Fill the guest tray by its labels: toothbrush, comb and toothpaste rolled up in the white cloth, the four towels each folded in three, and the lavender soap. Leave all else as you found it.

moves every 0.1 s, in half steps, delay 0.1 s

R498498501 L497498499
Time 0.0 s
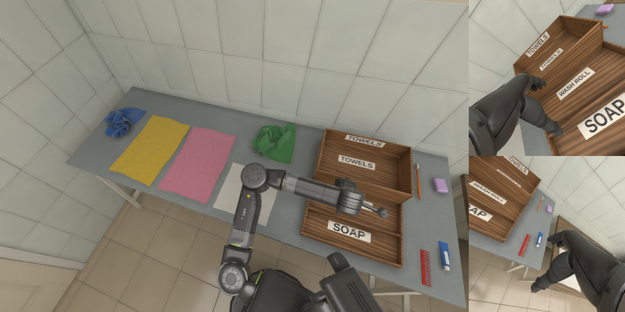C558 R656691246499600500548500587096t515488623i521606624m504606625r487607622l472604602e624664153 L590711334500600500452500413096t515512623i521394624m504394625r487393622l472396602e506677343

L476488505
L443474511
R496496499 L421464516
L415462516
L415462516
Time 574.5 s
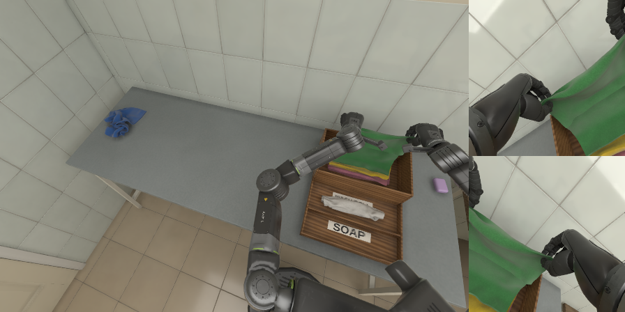C558 R657683383511591541524458587003t516542622i521560625m504559625r488555622l472556609e670656266 L608686401518591537459542419006t516458621i521438625m504437625r488442621l472440609e520682336

R502512512506500498500 L504516511505500496500
R500506506504500499500 L502508506504500499500
hold
hold
hold
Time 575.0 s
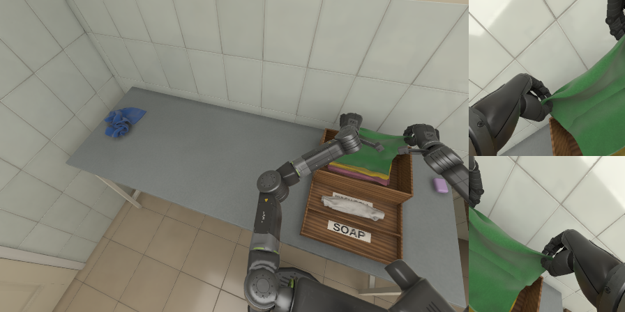C558 R658686386513589544523454586003t516542622i521560625m504559625r488555622l472556609e669658267 L609690404520589541460546420006t516458621i521438625m504437625r488442621l472440609e520684336

hold
hold
hold
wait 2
R502504506502500499500 L500504506504500499500
R504512513504500499500 L502512514506500498500
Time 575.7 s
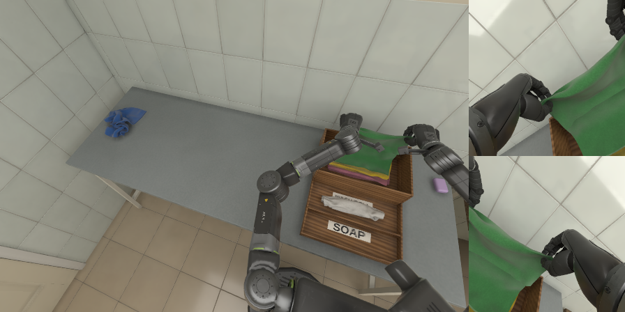C558 R658686386513589544523454586003t516542622i521560625m504559625r488555622l472556609e669658267 L610690404520589542460546421006t516458621i521438625m504437625r488442621l472440609e520684336

R505516515506500498500 L505518517505500496500
R503514516508500498500 L505516517505500496500
R503514516508500498500 L505514515506500498500
R505514515505500496500 L505514515506500498500
R505514515505500496500 L503514516507500496500
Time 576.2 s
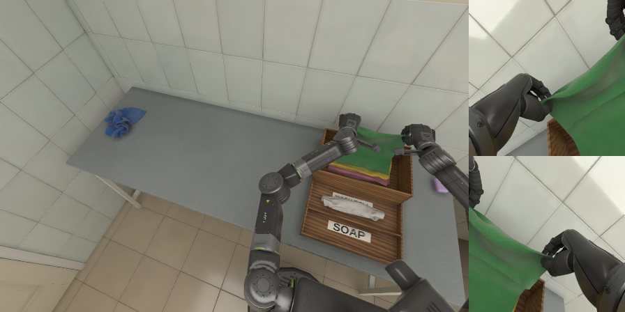C558 R660691391515586549522449583003t516542622i521560625m504559625r488555622l472556609e668663270 L612695410521586546461551423006t516458621i521438625m504437625r488442621l472440609e523687335

R504516513506500498500 L503516516507500496500
R502514512506500498500 L505518515506500498500
R502516508508500498500 L506518513506500498500
R500516508508500498500 L504518511508500498500
R502518506506500498500 L502518512508500498500
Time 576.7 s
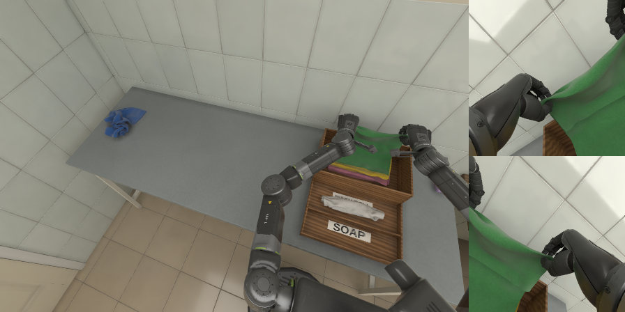C558 R661696395516583554521444580002t516542622i521560625m504559625r488555622l472556609e667668272 L613700414523583551462556426006t516458621i521438625m504437625r488442621l472440609e524691334

R500516508505500496500 L502518512505500496500t500493498
R502516506505500496500 L501516510505500496500
R499512504504500499500 L502514506
R500510500e497506503 L501514502
R497510499e495502506 L497512499
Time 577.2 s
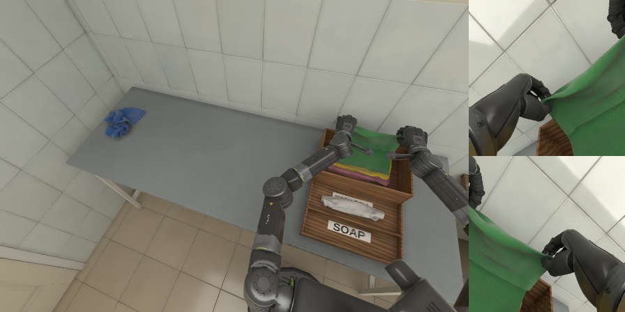C558 R662700397517581556520441578002t516542622i521560625m504559625r488555622l472556609e667672273 L614705417525581554463559428006t516458621i521437625m504437625r488442621l472440609e526693334

R497508497 L497510499
R497508497 L497510499
R499510498 L497512499e504500499
R499510498 L497512499e504500501
R497510497 L497510499
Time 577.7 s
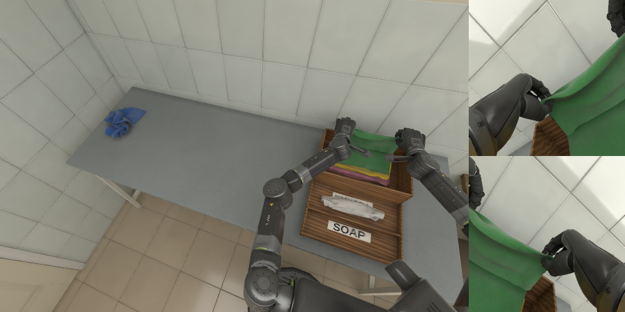C558 R662703397518581557520441578002t516542622i521560625m504559625r488555622l472556609e667673273 L614709417525581554463559428006t516458621i521437625m504437625r488442621l472440609e526695333

R495512489 L495512491498500501500
R493510483498500501500 L493510483
R492512480496500501500 L489510478496500501500
R490514480494500502500 L489512478494500502500
R490514480494500502500 L490512480
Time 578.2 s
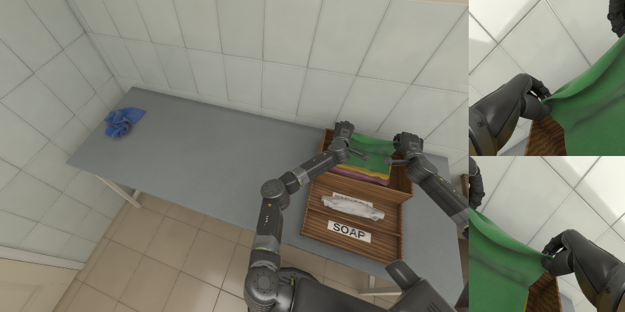C558 R661707393517582555521443579002t516542622i521560625m504559625r488555622l472556609e669674271 L613712414524582552463557427006t516458621i521437625m504437625r488442621l472440609e523697333

R490512480494500502500 L492512480497500503500
R490514480494500502500 L492512481495500504500
R492514481494500502500 L492512481494500502500
R492516481494500502500 L491514484494500502500
R492514481494500502500 L491512484494500502500
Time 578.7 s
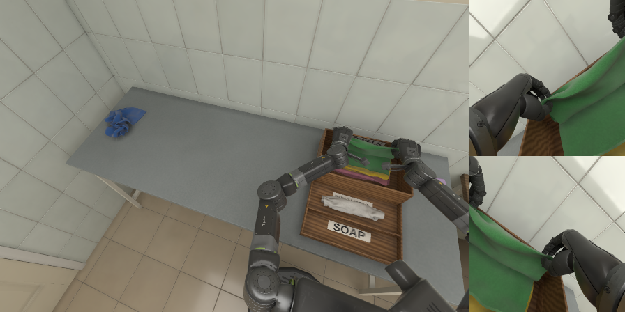C558 R659712388515585550522448582003t516542622i521560625m504559625r488555622l472556609e671675268 L611717409522585548462552424006t516458621i521438625m504437625r488442621l472440609e520700333

R490514482494500502500 L491512484494500502500
R493514483494500502500 L493512483494500502500
R493516483494500502500e503496495 L493512483494500502500
R492516481494500502500 L493512483494500502500
R491514484496500501500 L493510483496500501500
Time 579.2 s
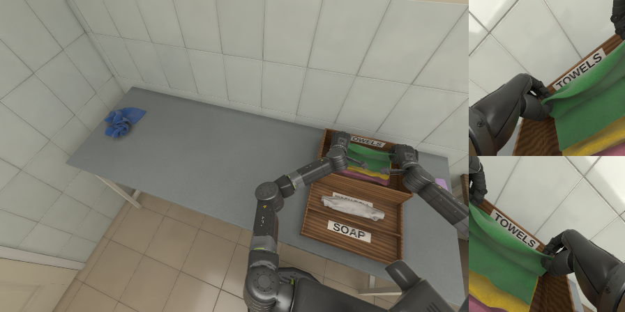C558 R657717383514588546523452585003t516542622i521560625m504559625r488555622l472556609e673675266 L610721405521588543461548421006t516459622i521438625m504437625r488442621l472440609e518702333

R491512486497500503500 L491510486496500501500
R493512485 L492510488496500501500
R493512485496500501500 L494508487496500501500
R493514485 L493508485
R493512485496500501500 L493508485498500501500e492500502
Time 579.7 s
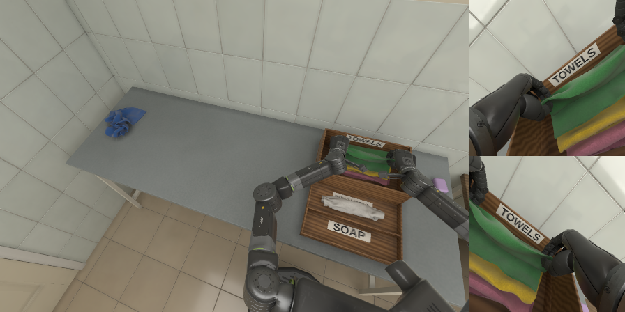C558 R656721380513589543524455586003t516542622i521560625m504559625r488555622l472556609e674677265 L608724401520589540460545420007t516459622i521438625m504437625r488442621l472440609e516704333

R493512485496500501500 L492508488496500501500
R493512485496500501500 L494506487496500501500
R492510488 L495504489496500501500
R495508489498500501500 L495504491
R495506491496500501500 L495502491498500501500
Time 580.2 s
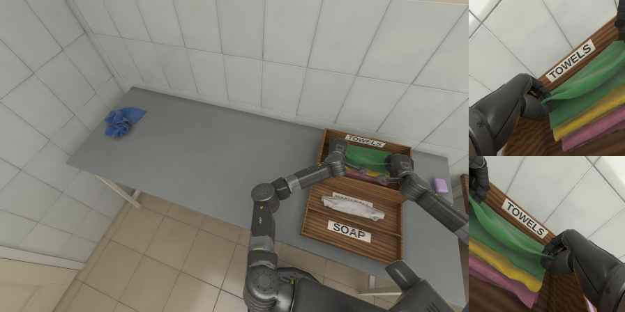C558 R655725377512591541524458587003t516542622i521560625m504559625r488555622l472556609e675678263 L607726398518591538460542419007t516459622i521438625m504437625r488442621l472440609e514704333

R495508489 L495504491496500501500
R495508489498500501500 L495502491
R495508491496500501500 L495502491498500501500
R496502495 L496500493498500501500
R497498497 L497500497
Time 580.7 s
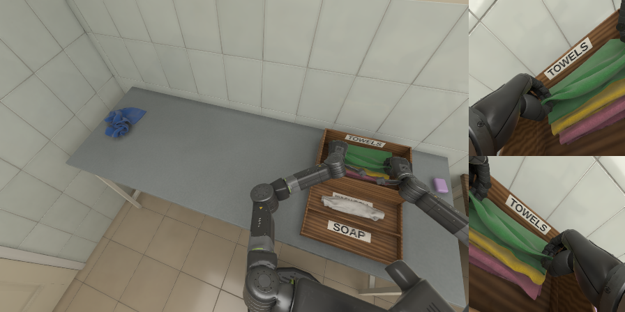C558 R654727375511592538524460589003t516541622i521560625m504559625r488555622l472556609e675678263 L606727396518592536460540418007t516459622i521438625m504437625r488442621l472440609e513705333

hold
hold
R499498496 L496498495
L495498491502500499500
R496498495 L495498489504500499500
R496496495t501511496 L495498489
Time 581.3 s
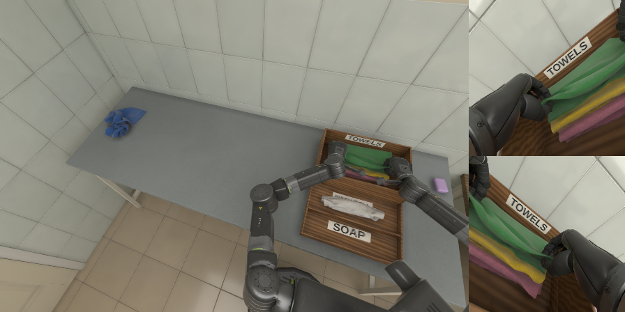C558 R654727374511592538524461589003t516541622i521560625m504559625r488555622l472556609e675678263 L606728396518592536460540418007t516459622i521438625m504437625r488442621l472440609e513705333

R496496495 L495496489502500499500
R496496495 L495496489502500499500
R496498495 L495498489502500499500
R496498495 L495498491502500499500
L496498495502500499500
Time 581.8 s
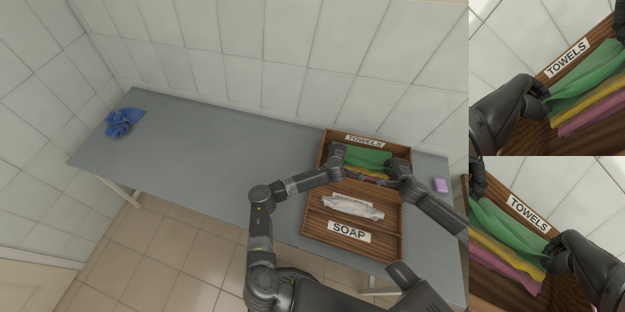C558 R653727373511592538525461589003t516542622i521560625m504559625r488555622l472556609e676678262 L605728393518591538460542419007t516459622i521438625m504437625r488442621l472440609e511707332

L497498497t500492497
hold
hold
R497496499494500502500t501510496e494484508 L497496499492500502500
R497494499487500504500t500504498i500495498m500500499r500503500l500504500 L497494499487500504500t500498499i500504498m500501499r500497501l500497500
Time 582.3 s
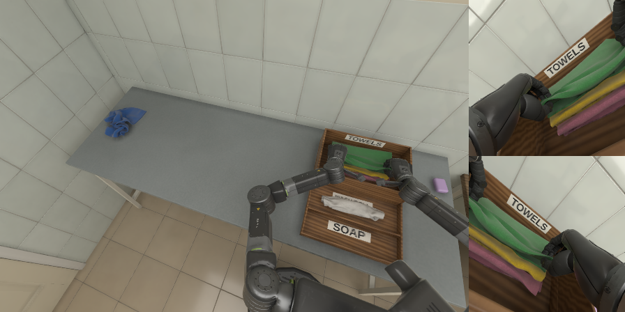C558 R653728373510593536525462589003t516541622i521560625m504559625r488555622l472556609e676677262 L605728393518591536460540418007t516459622i521438625m504437625r488442621l472440609e511706332

Rt500492501i500503500m500506500r500509500l500508500 L499492498490500503500t499509502i500497500m500496500r500491501l500491500
R497498499496500501500t499484502i500509500m500510500r500510500l500510500 Lt499517503i500493501m500493501r500488500l501490500
Rt499483502i500510500m500509500r500509500l500508500 Lt499517503i500492501m500493501l501491500
Rr500508500l500509500 L497498499t499512501l500494500
Rt500495500i500502500 Lt500504500r500498500
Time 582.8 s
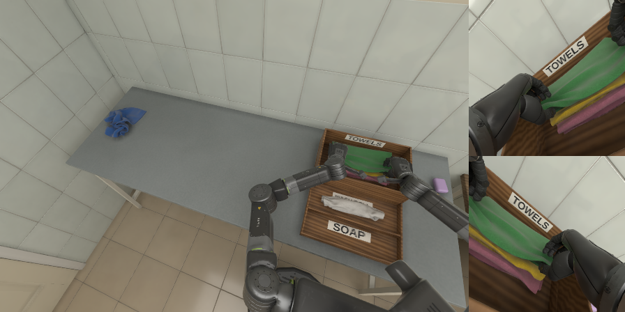C558 R653727373508594532525467591027t515526624i521568625m504568625r488565622l472567609e675675263 L605727392516593532459536416030t515475625i521431626m504430625r488430621l473429609e512705333

R497496497498500501500t500497500i500502500m500503500r500505500l500506500 L497498499498500501500t500501500r500498500
R499494496492500502500t500493500i500507500m500508500r500509500l500509500 L497494499490500503500t500506500i500494500m500494500r500493500l500494500
R499494496489500504500t500496500i500504500m500504500r500505500l500505500 L497492499487500504500t500503500i500497500m500497500r500496500l500497500
R497494497487500506500t500492500i500508500m500508500r500508500l500508500 L497492497485500507500t500508500i500493500m500492500r500493500l500492500
R497494497487500506500t500497500i500503500m500503500r500503500l500502500 L496494495483500507500t500502500i500499500m500499500r500499500l500498500
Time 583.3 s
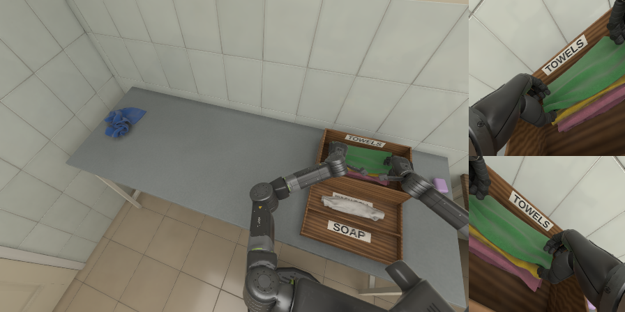C558 R653727372506597525526474593041t515518624i521575625m504575625r488576622l472578609e674673264 L605727392513596525458528414042t515481625i521425626m504425626r487424621l472423609e514702333

R497492499487500504500t500492500i500508500m500508500r500507500l501505500 L499492496483500505500t500506500i500494500m500494500r500494500l500494500
R497490497489500504500t500489500i500511500m500511500r500511500l501508500 L499490496485500505500t500510500i500490500m500490500r500490500l500490500
R497484497492500502500t500486500i500514500m500513500r500514500l501511499 L497482497491502505500t500515500i500485500m500485500r500485500l500487498
R497478497494500502500 L496478495495500504500
R497476497496500501500i500505500l500505498 L496476495496500501500l500495498
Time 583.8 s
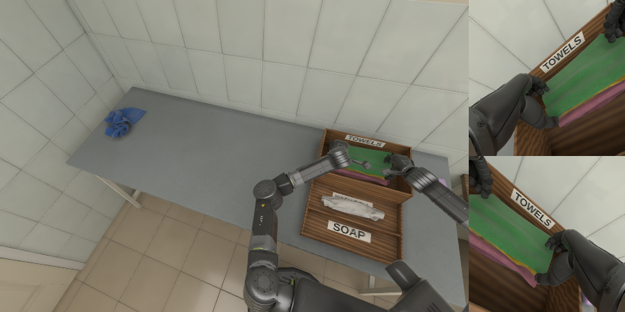C558 R653725372503599517527483595070t515505624i521590625m504589625r488590622l473590609e673671266 L604725391509599514457516411068t515495625i521411626m504411626r487411622l472409608e517699334

R497476497496500501500 L496476495496500501500
R497478497496500501500 L496478495496500501500l500499500
R497474497496500501500t501503500i500497500m500499500r500497500l499501500e495482504 L498476494496500501500t500497500i500502500m500502500r500502500l500502501
R499466496t501508500i500495500m500498500 L497468497t500496500i500501500m500501500e504478505
R497460497t500504500m500496500r500497500l499499500 L497460497t501500500i500499500r500501500l500504502e502474506
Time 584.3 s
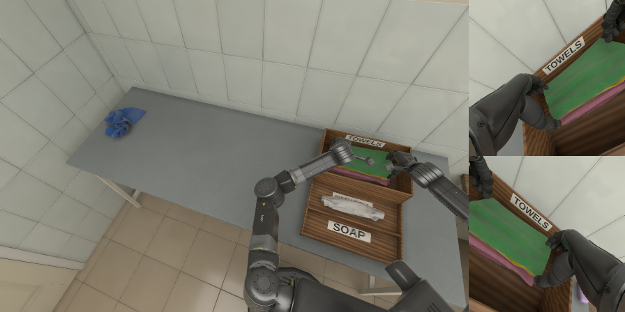C558 R652718371501599513527487595071t515504624i521590625m504591625r488591622l473591609e672666266 L604718390508599510457513411073t515497625i521409626m504409626r487409621l472408608e518694335

R497458497t500505500i500497500m500498500r500497500 L496458495t500497500i500503500m500504500r500504500
R497460497t500501500i500498500r500499500l500498501 L496458495t500496500m500505500r500505500l500505501
R499458498r500495500l500497500 L496458495t500496500r500505500
R497464499t500506500i500495500m500498500 L497464497t500496500i500503500m500504500r500503500
R497478497t500501500i500498500m500499500r500499500l500499500 L499480496i500503500l500498499
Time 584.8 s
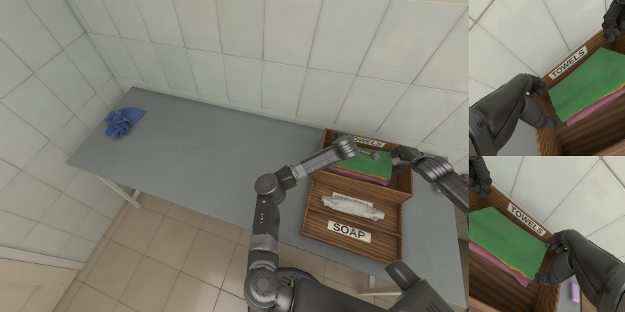C558 R652708371501599513527487595064t515508624i521586625m504589625r488587622l473587609e672663265 L604708389508599510457513411065t515493625i521412626m504414626r488414621l473416611e518690336

Rt500502500i500498500r500499500l500501500 L497492499t500501500i500499500m500500499
Rt500498500m500497500 Lt500496500i500501500m500502500
Rl500499500 Lt500500499i500500499m500500499l499495498
Lt500498500i500500499m500501500l499496498
Lt500501500i500502500
B500502500
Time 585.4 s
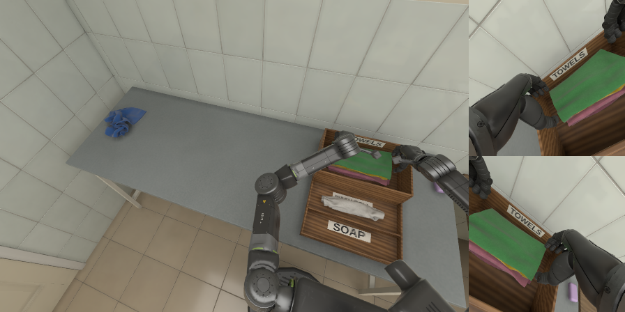C558 R652707370501599513527487595060t515509624i521584625m504585625r488585622l472587609e672662265 L604707389508599510457513411061t515490624i521414625m504416625r488415621l473416611e519688336

B501506501
B502511502
R494498502 B503515503
B503520503
B504525504
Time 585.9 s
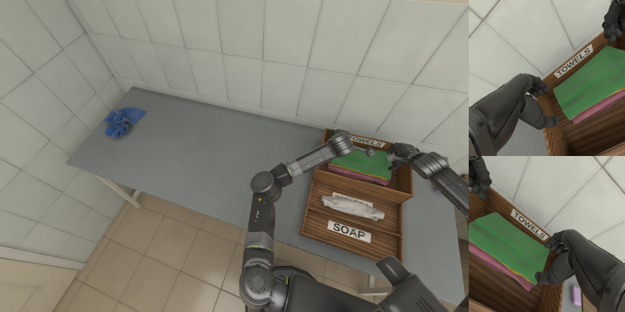C558 R645707375501599513526487596060t515509624i521584625m504585625r488585622l472587609e665662270 L597707393508599510457513410060t515491624i521416626m504416625r488415621l473416611e512688339

B505530505
B506534506
B506539506
B507542507
B507547508
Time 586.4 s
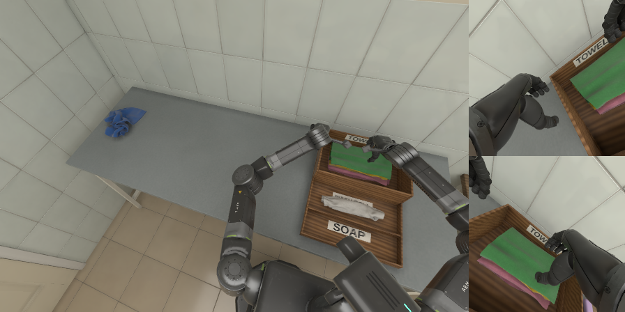C558 R625707386501599513524487596060t515509624i521584625m504585625r488585622l472587609e648662282 L576707404507599511459513409060t515491624i521416626m504416625r488415621l473416611e493689348

B508550508
B509554508
B509557509
B509560510
B510563511
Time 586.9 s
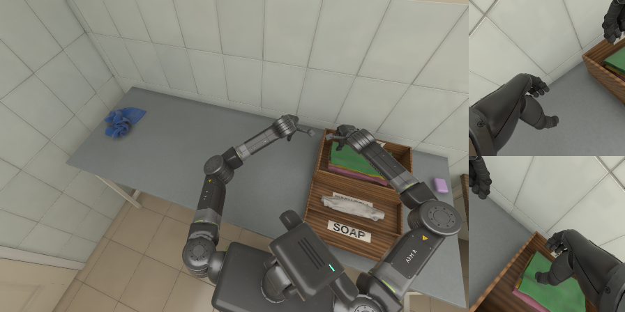C558 R598707402501599513521487597060t515509624i521584625m504585625r488585622l472587609e626662296 L548707418507599511462513408060t515491624i521416626m504416625r488415621l473416611e469688358

B511565511
B511567511
B511569511
B511570512
B511572512
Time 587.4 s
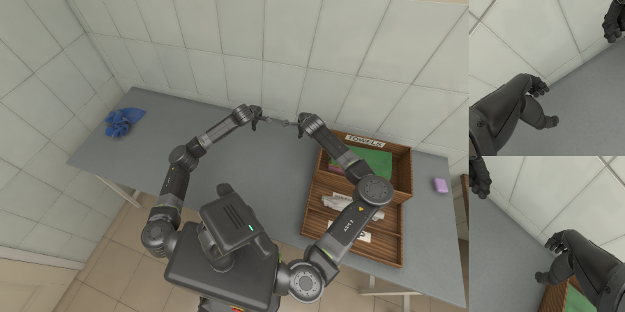C558 R554707424500599513517487598060t515509624i521584625m504585625r488585622l472587609e584662322 L503707437507599511466513407060t515491624i521416626m504416625r488415621l473416611e424688376

B511573512
B511574512
B511574512
B512574512
B512572512
